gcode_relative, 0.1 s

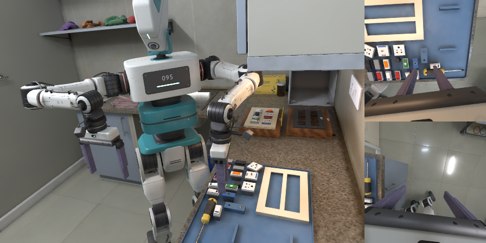R 420 -301 176, 0 0 -100, -61 -79 0, 128. L 561 63 115, -1 0 -100, 85 -53 -1, 54. Base. Camera 1238 -209 666, -90 21 -39, 27 96 -11

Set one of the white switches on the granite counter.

T2 G91 G1 X4.8 Y-7.3 Z-10.7 A0.2 B-0.5 C-0.3 S53.8
